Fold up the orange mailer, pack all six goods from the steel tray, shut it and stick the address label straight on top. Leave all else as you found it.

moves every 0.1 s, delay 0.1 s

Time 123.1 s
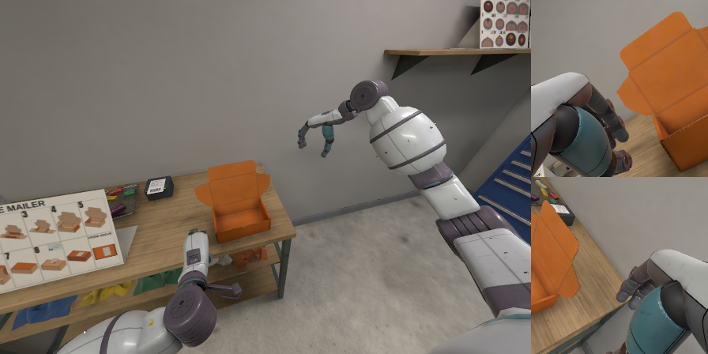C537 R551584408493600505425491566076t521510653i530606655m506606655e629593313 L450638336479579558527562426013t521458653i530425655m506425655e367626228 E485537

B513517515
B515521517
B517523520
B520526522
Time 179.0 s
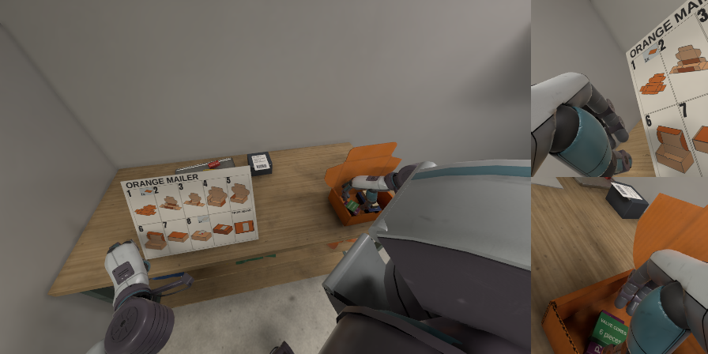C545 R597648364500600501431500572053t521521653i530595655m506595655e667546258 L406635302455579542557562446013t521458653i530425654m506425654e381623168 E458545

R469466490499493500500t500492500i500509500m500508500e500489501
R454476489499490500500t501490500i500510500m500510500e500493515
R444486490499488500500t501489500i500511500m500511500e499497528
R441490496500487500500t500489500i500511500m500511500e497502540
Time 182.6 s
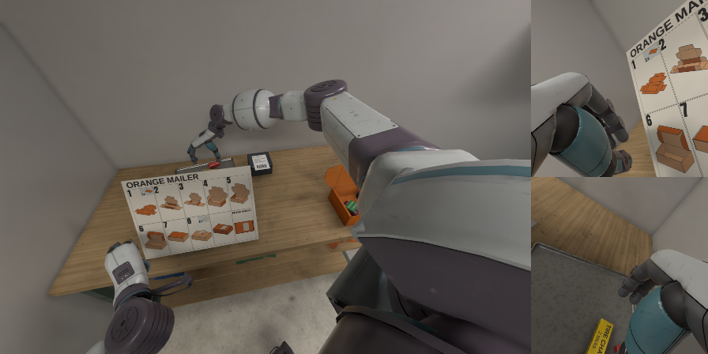C545 R429644426500600500400500496098t521499654i530617655m506617655e546555375 L406635302455579542558561446013t521458653i530425654m506425654e381623168 E458545

hold
hold
hold
R500518503
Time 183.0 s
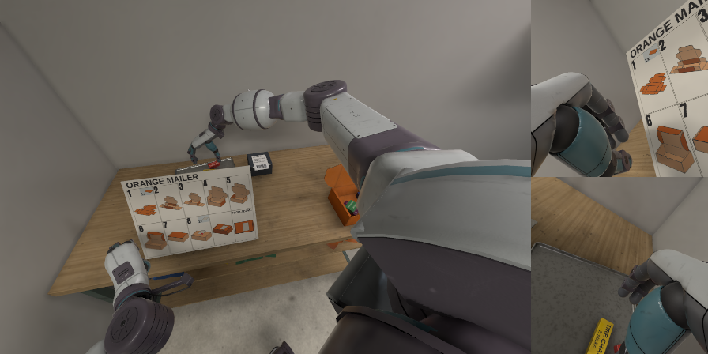C545 R429644426500600500400500496098t521499654i530617655m506617655e546555375 L406635302455579542558561446013t521458653i530425654m506425654e381623168 E458545

R500534505
R500540503
R499532503i500499500m500499500e491516497
R499525501t500504500i500496500m500495500
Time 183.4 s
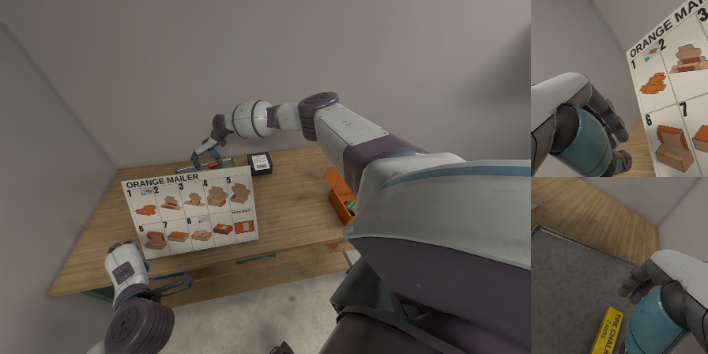C545 R429658427500600499400500496098t521499654i530617655m506617655e542564374 L406635302455579542558561446013t521458653i530425654m506425654e381623168 E458545

R500520500t500507500i500493500m500492500
R501511499t500510500i500490500m500490500
Rt500510500i500490500m500490500
R500500500t500509500i500496500m500495500
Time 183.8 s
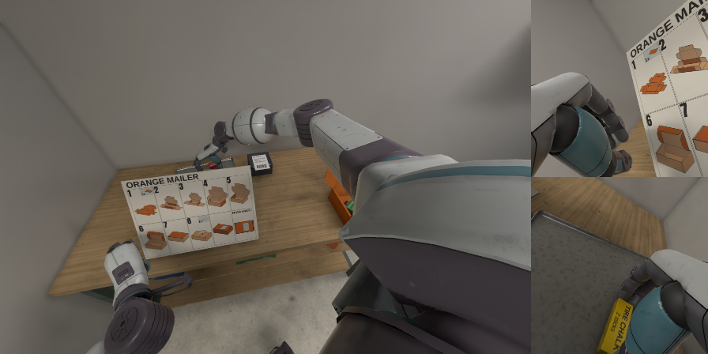C545 R429664427500600500400500496077t522508654i530606655m506606655e541567373 L406635302455579542558562446013t521458653i530425654m506425654e381623168 E458545

Rt500498500i500501500m500500499
Rt500503500i500497500m500499499
Rt500509500i500493500m500496499
Rt500514500i500491500m500495500
hold
Rt501514499i500491499m500494499
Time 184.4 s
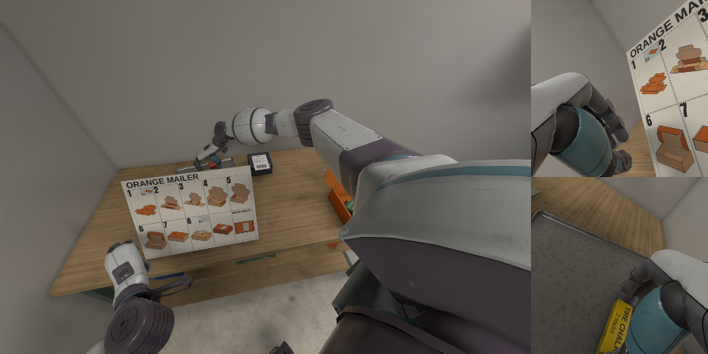C545 R429664427500600500400500496075t521509654i530605655m506605655e541567373 L406635302455579542558561446013t521458653i530425654m506425654e381623168 E458545

Rm500494499
R500499500
hold
hold
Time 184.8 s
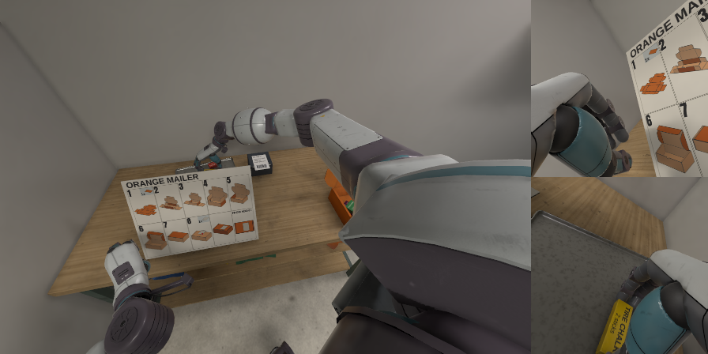C545 R429664427500600500400500496075t522509653i530605654m506605654e541567373 L406635302455579542558561446013t521458653i530425654m506425654e381623168 E458545

hold
R501480500
R502460499e514474505
R510453498500501500500e522468505
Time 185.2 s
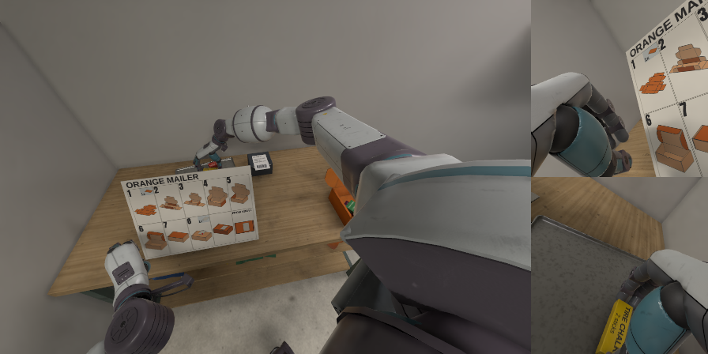C545 R430655427500600500400500496075t522509653i530605654m506605654e544562374 L406635302455579542558562446013t521458653i530425654m506425654e381623168 E458545

R520463494500502500500e530473504
R534472492500504500500
R545477489499505500500
R554481487499506500500
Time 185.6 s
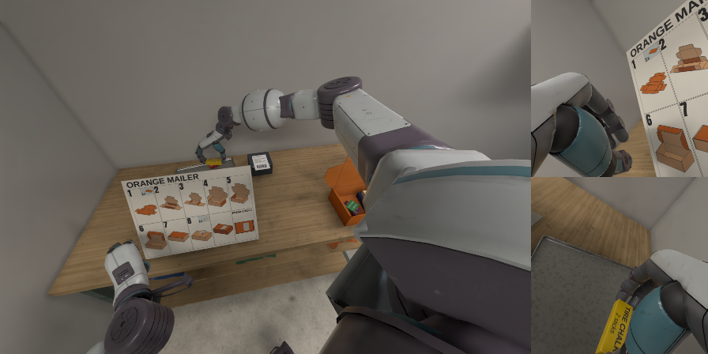C545 R443642423500600501400500501075t522509653i530605654m506605654e562551375 L407635302455579542558561446013t521458653i530425654m506425654e381623168 E458545

R559484486499507500500e563481489
R560485485499507500500e562482485
R560485484499507500500e562487481
R559488482499507499500e560492478
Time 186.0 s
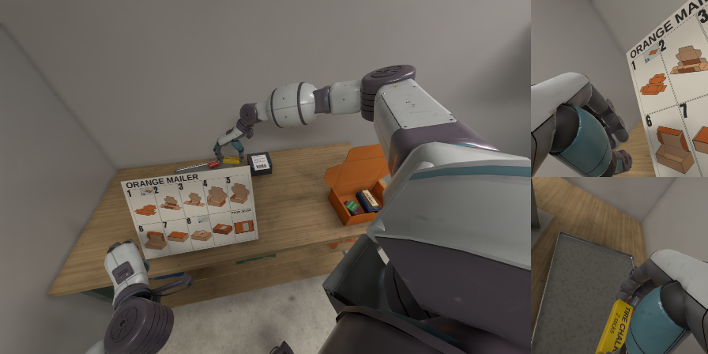C545 R468635417500600501401499512075t522509653i530605654m506605654e589544369 L406635302455579542558561446013t521458653i530425654m506425654e381623168 E458545

R558490479499507499500e559496474
R556492475499506500500e558499470
R555495470499506500500
R553498466499507499500
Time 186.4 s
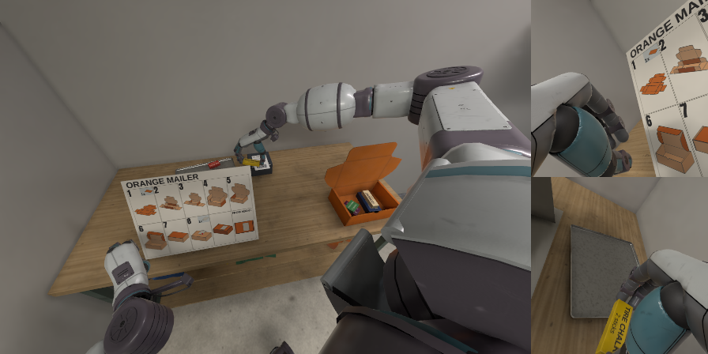C545 R493632405499600501402499522075t522509653i530605654m506605654e616543355 L407635301455579542558561446013t521458653i530425654m506425654e381623168 E458545

R552499464499507499500
R551500463499507499500
R551500463499507500500
R552501465499507500500e546507447
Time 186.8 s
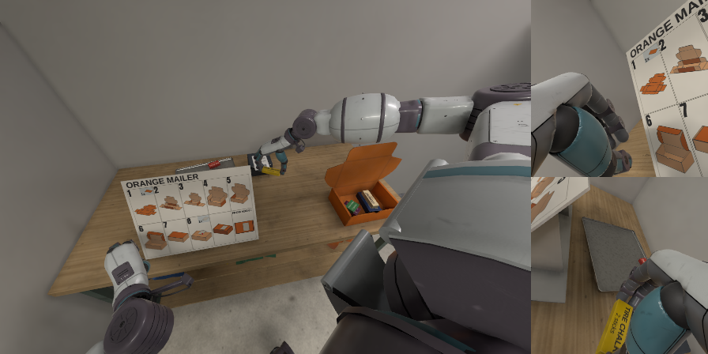C545 R515631389500600501405499533075t522509653i530605654m506605654e638546335 L407635302455579542558561446013t521458653i530425654m506425654e381623168 E458545

R553502466499507499500e542507444
R554503467499506499500e539506440
R555504469500506500500e535505436
R556505471499507500500e532502433
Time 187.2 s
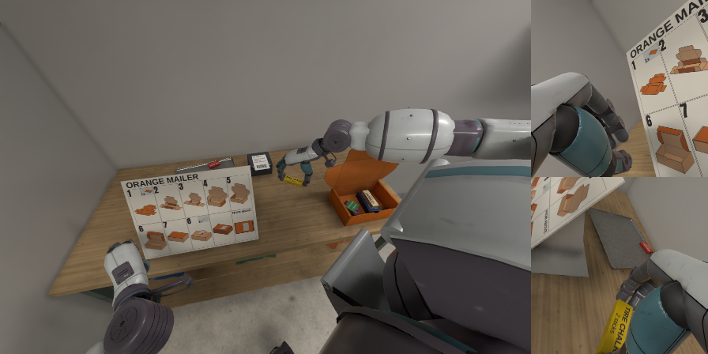C545 R538633375500600501409499542075t522509653i530605654m506605654e656548308 L407635302455579542558561446013t521458653i530425654m506425654e381623168 E458545

R556504472499507499500e527499433
R556505473499507499500e522497433
R556505476499507500500e517495434
R558507484499507500500e512494440
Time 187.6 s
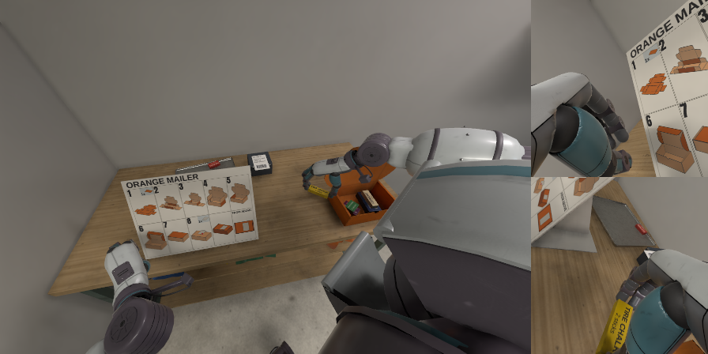C545 R562635363500600500414499552075t522509653i530605654m506605654e665548278 L406635302455579542558561446013t521458653i530425654m506425654e381623168 E458545

R559508492500507499500e507495448
R560508500500507499500e504498456
R559510505499506500500e502501465
R552515507499506500500e500506477
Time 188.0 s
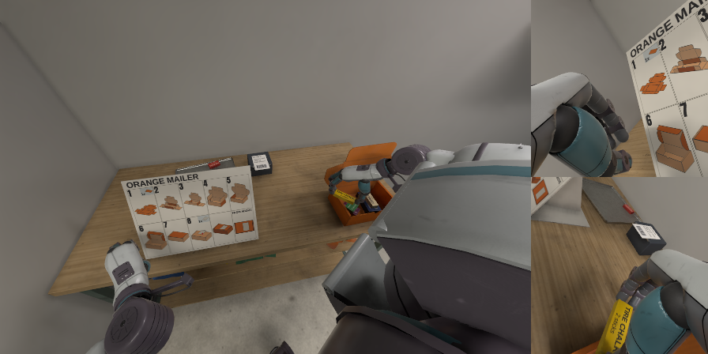C545 R588638361499600500420499560075t522509653i530605654m506605654e667547258 L406635302455579542558561446013t521458653i530425654m506425654e381623168 E458545

R541522508500505499500e499509488
R524528508500503499500e499511501
R510532507e499511511
R502528505e500509512
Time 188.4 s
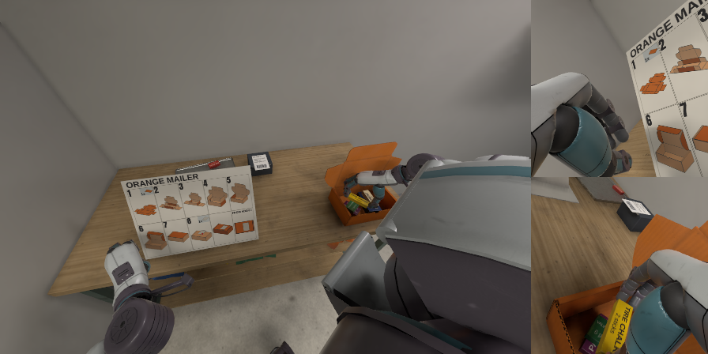C545 R600650364499600500423500564075t522509653i530605654m506605654e667552256 L406634302455579542558562446013t521458653i530425654m506425654e381623168 E458545

R500521502e500506508
R499510500e500503504
R500503499
hold
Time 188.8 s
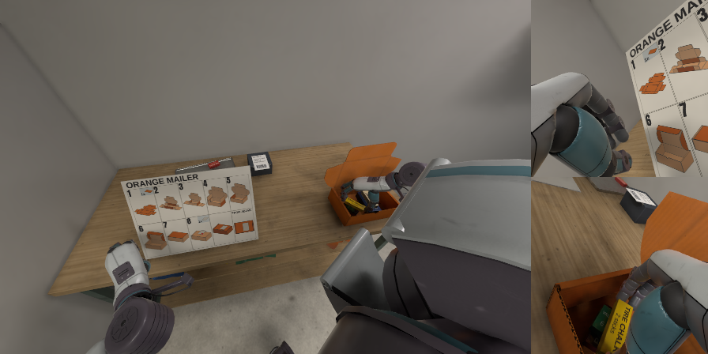C545 R600656365500600500423500564075t522509653i530605654m506605654e667554259 L406635302455579542558562446013t521458653i530425654m506425654e381623168 E458545

hold
Rt500510500i500494500m500496500
Rt500503500i500498500m500499500
Rt500499500i500501500m500501500
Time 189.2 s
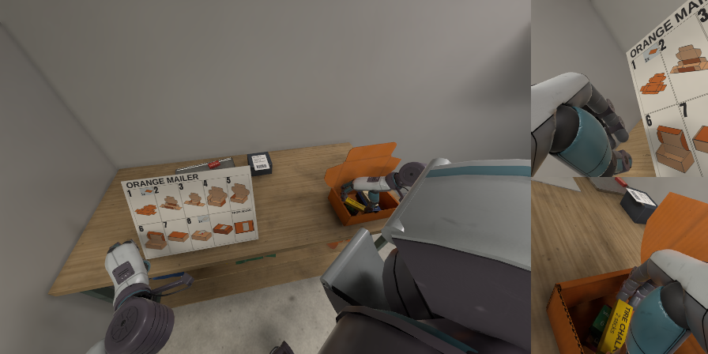C545 R600656365500600500423500564076t522509653i530605654m506605654e667554259 L406635302455579542558561446013t521458653i530425654m506425654e381623168 E458545

hold
Ri500501500m500501500
Rt500499500i500501500m500501500
Rt500497500i500503500m500503500
Rt500493500i500507500m500507500
Ri500508500m500507500
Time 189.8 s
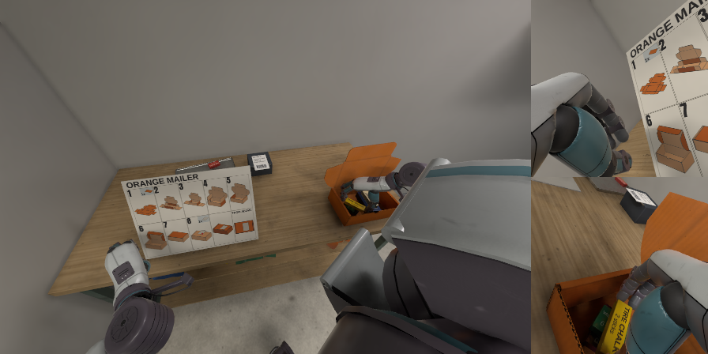C545 R600656365500600500423500564082t522505653i530608654m506608654e667554259 L406635302455579542558561446013t521458653i530425654m506425654e381623168 E458545

Rt500497500i500505500m500505500
hold
hold
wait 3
R500496500
